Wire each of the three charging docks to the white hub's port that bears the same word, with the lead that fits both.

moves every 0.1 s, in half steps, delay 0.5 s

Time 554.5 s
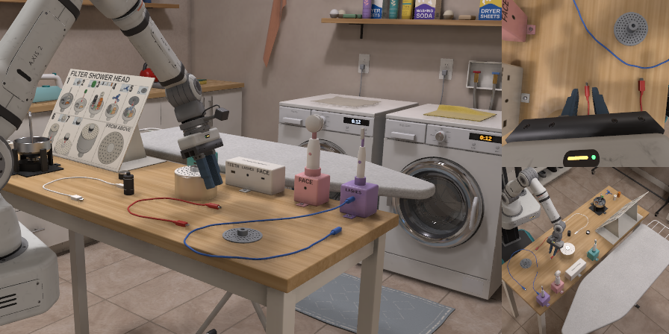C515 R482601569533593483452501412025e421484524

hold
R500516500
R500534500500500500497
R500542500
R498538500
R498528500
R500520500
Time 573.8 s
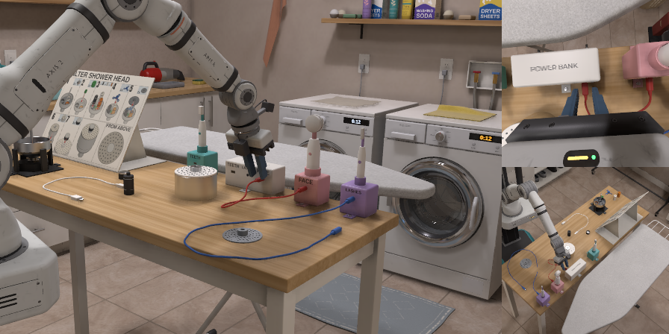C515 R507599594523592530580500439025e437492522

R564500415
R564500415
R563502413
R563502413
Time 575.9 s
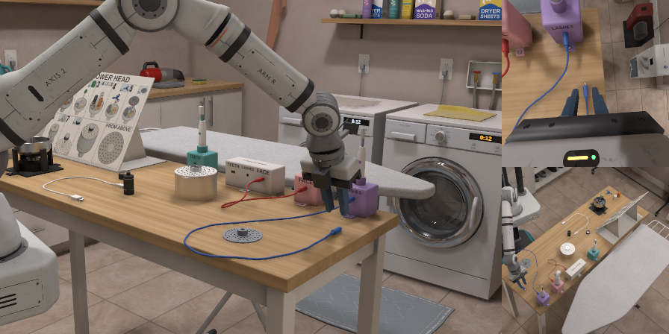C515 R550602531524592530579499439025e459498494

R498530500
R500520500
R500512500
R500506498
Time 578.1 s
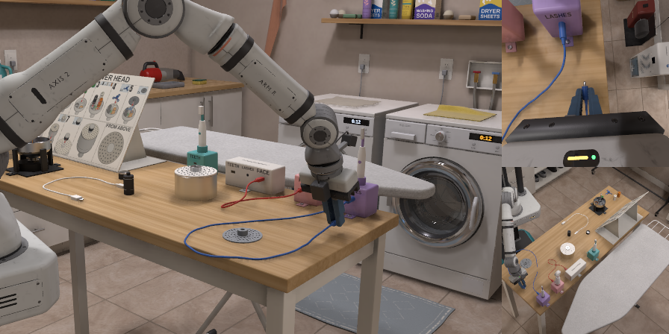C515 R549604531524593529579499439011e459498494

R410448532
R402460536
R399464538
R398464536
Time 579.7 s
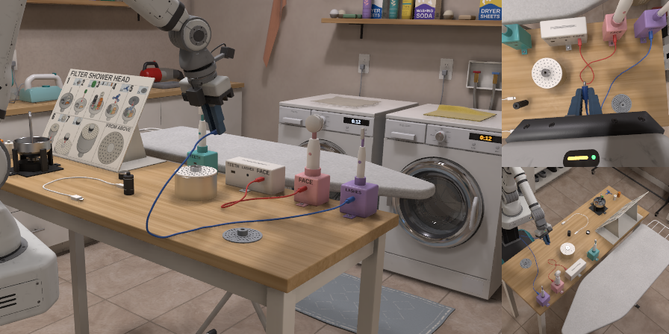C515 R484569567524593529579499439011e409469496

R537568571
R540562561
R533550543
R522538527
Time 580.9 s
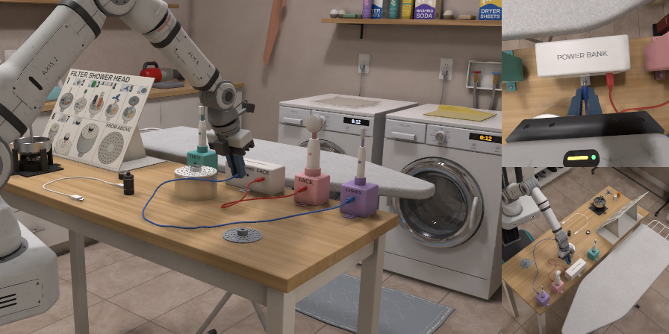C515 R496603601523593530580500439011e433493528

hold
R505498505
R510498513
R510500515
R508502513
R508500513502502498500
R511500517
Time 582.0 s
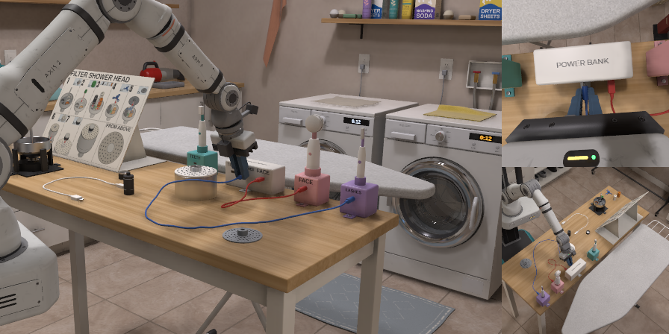C515 R498604604523593529579500439011e434496530

hold
R508500511
R505500507
R503500504
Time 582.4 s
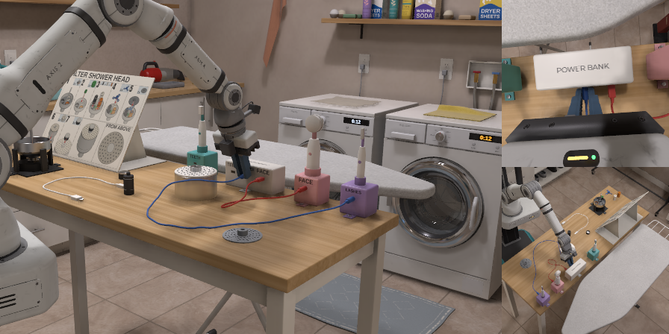C515 R499604606522593528579500439011e435497531

R500500498
R498500498
hold
hold
R500498500500500500513
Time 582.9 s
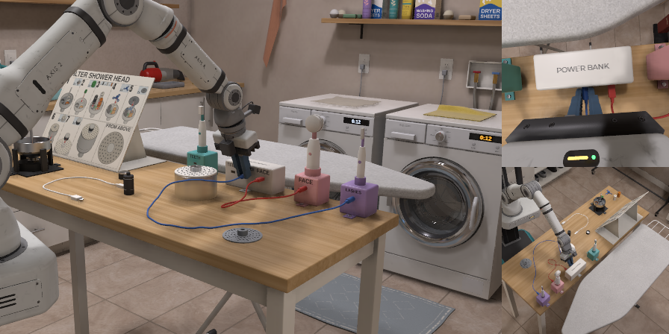C515 R499604606522593529579500439011e435497531

hold
R500498502
hold
hold
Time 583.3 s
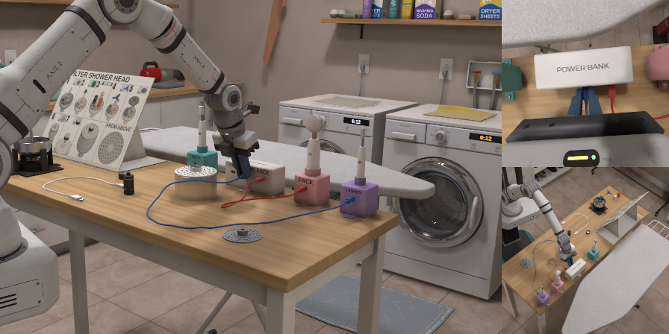C515 R499604606523592530579500439011e435496530

hold
R495488491
R487474484
R480462473
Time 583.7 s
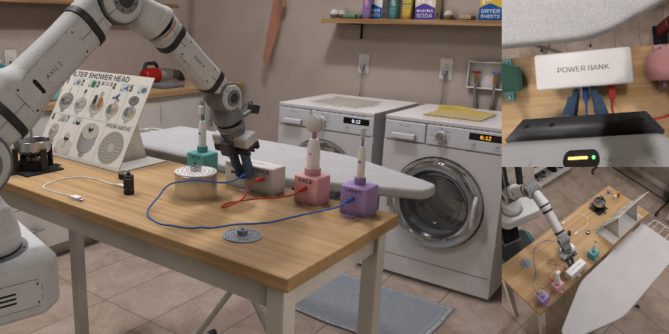C515 R499604606523592530579500439024e435496531

R470460464
R456452452
R439448449500502500500
R423460463498512500500
R413480485498524500500
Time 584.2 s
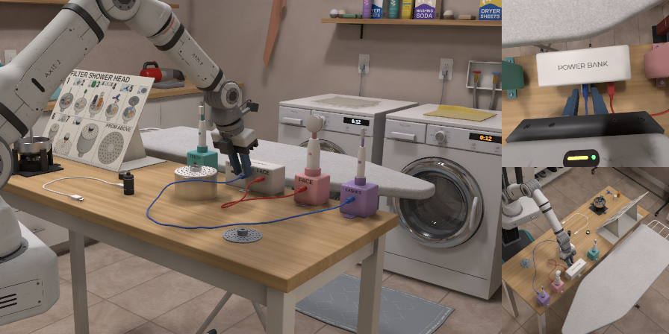C515 R497600603523592530579500439024e432492527

R416496505498538500500
R421502512500548500500
R424506516500554500500
R422510518500556502500
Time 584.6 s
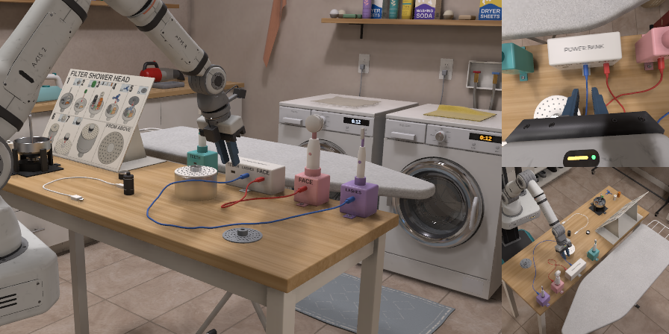C515 R487590594524592530578500438024e421481518

R422512520500556502500
R422512520500556500503
R420510521500556500500
R418510521500556500500
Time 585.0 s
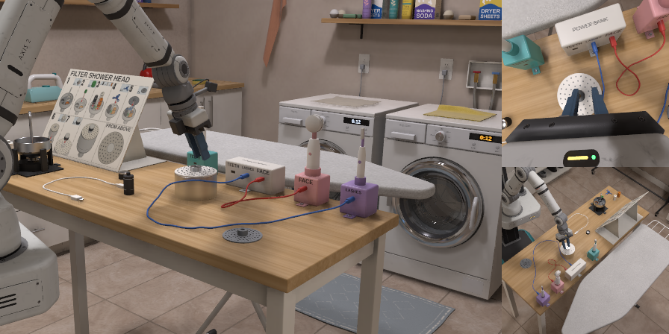C515 R469589595532592522557500418024e411478520

R420512521500556502500
R420512521500554502500
R418516521500554500500
R420518519500554500500
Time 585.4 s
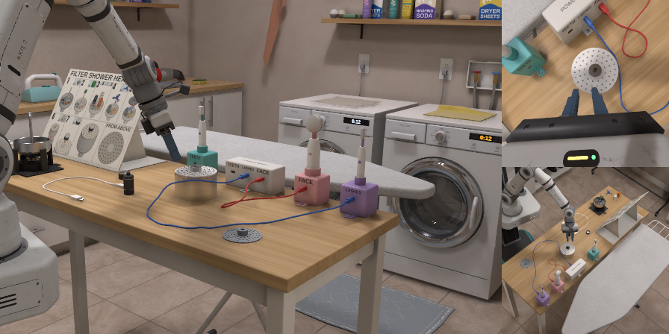C515 R451592599537592507518500402024e403480527

R430524517500548500500
R443526513500542500500
R461524508500530502500
R477518506500520502500
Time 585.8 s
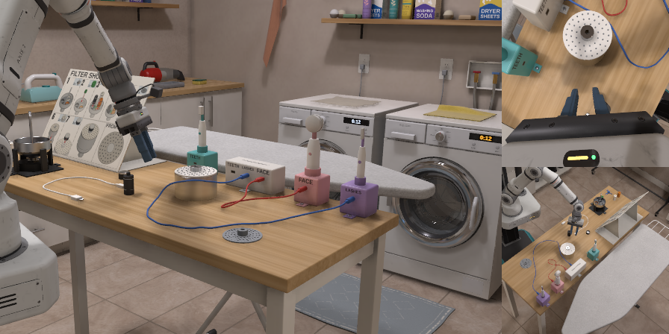C515 R434594604537593492477500403027e397485537

R488510504502512500500
R492508501500506500500
R496504501500502500500
hold
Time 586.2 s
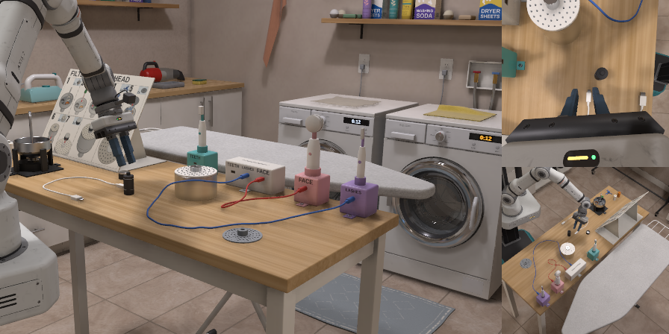C515 R420599608532593480446500416027e393492544

hold
hold
hold
R500516498
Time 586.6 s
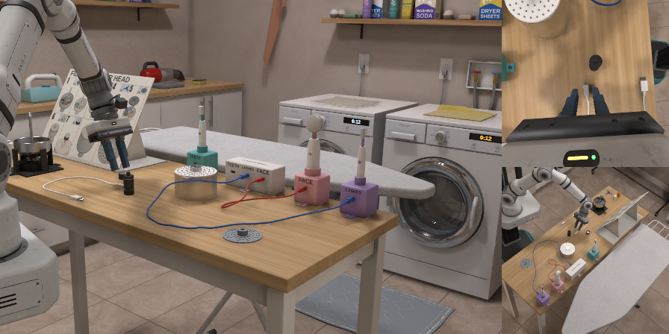C515 R417602608530593477439500421027e392493546

R500532498500500502497
R500542500
R502540500
R500530500
R500518498
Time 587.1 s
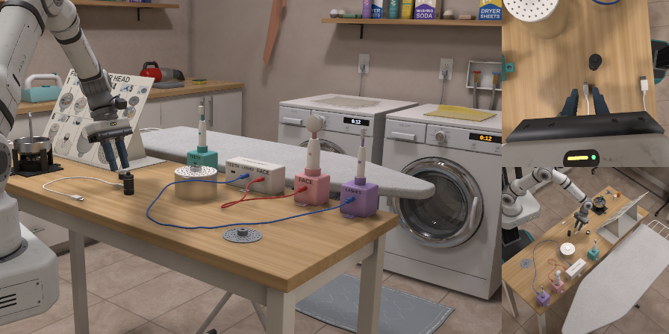C515 R417603608530593478439501421027e392494546

R500510500
R500508500
hold
hold
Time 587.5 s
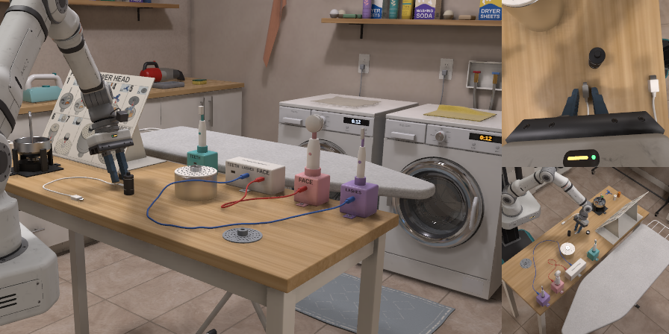C515 R417611608529593478439500421024e393497550

R500498500500500500476
hold
hold
hold
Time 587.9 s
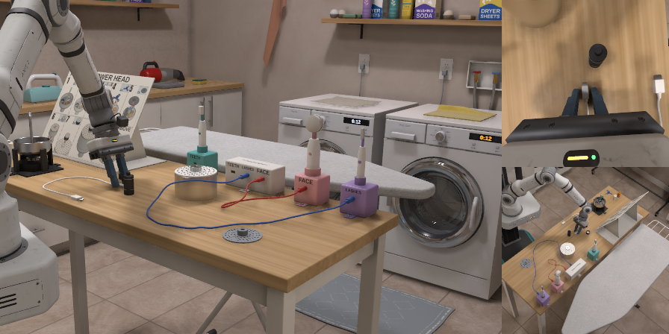C515 R417613608529593478439500421024e393498551

hold
hold
hold
hold
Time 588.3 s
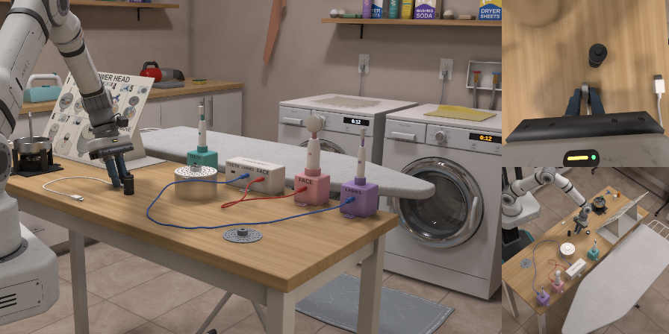C515 R417613608529593478439500421013e393498551

R500478502500498500500
R503456504500492500500
R505438509502474500500
R510432515500456500500
R513426520500446498500
R516428524500442498500
R524438535500442500500
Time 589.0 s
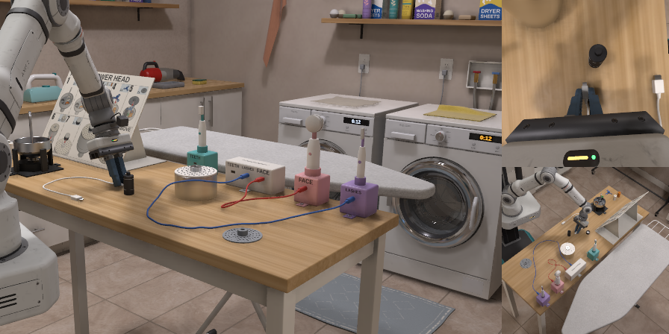C515 R417610609529593478440500420012e393496549

R532452548498442500500
R540476559500442500500
R546498562500442498500
R555512552502442498500
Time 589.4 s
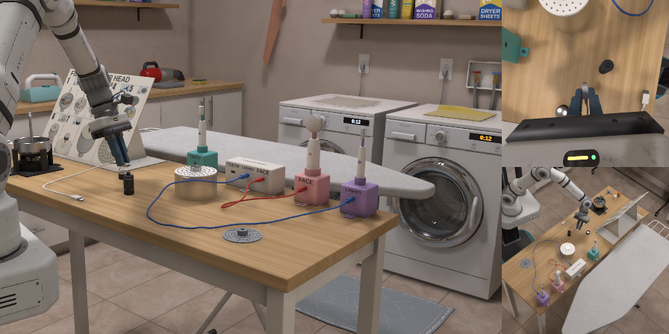C515 R420595612536593490470501405012e392488540

R561520539502442500500
R566522518502442500500
R569522499502442500500
R567524486500442500500
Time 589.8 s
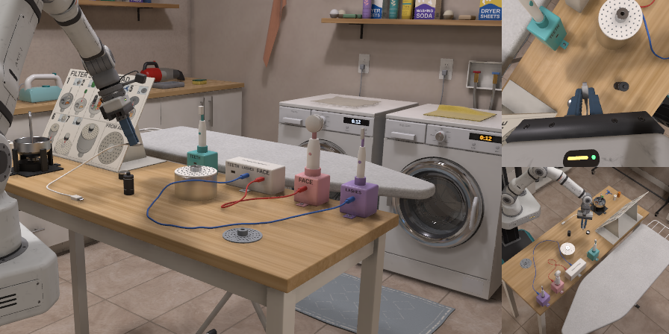C515 R427587623537593505513500401012e395488540

R564526484500446500500
R558538495500464500500
R550548506500482500500
R533542515
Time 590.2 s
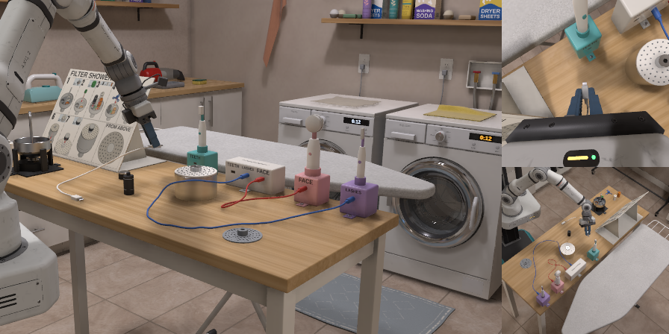C515 R441591629532592521554500416012e403489539

R519526517
R510512513
R507504509
hold
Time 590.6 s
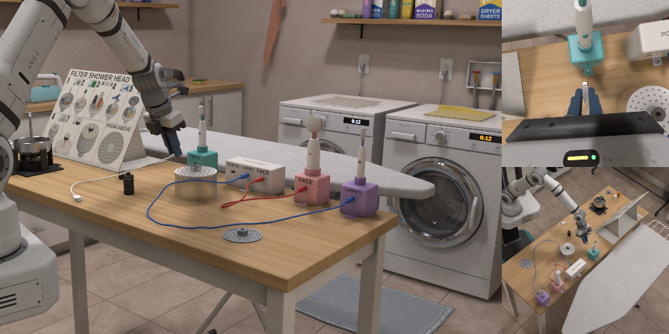C515 R454598627524592530578500437012e412492540

hold
R500500500
R500500500
hold
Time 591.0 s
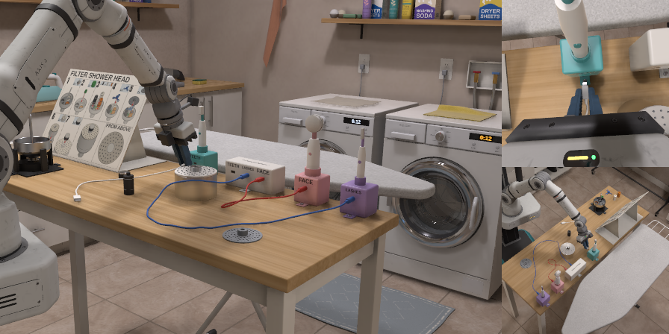C515 R458604631524592530579500439012e415496543

hold
R505498505500498500500
R508500513
R510500513500498502500
R508500511
R508498511
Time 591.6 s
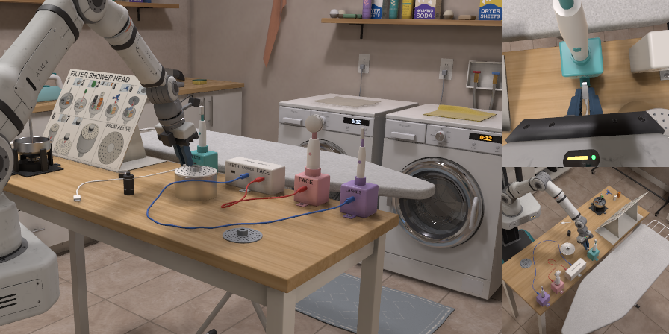C515 R459604631524592530579500438012e415496543

R510500515
R513500518
R515502520
R513502516
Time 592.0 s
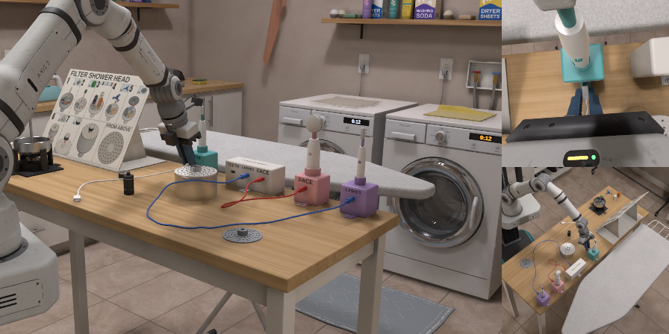C515 R460603633522593530580501440012e416498544

hold
hold
R508502511
R505502507
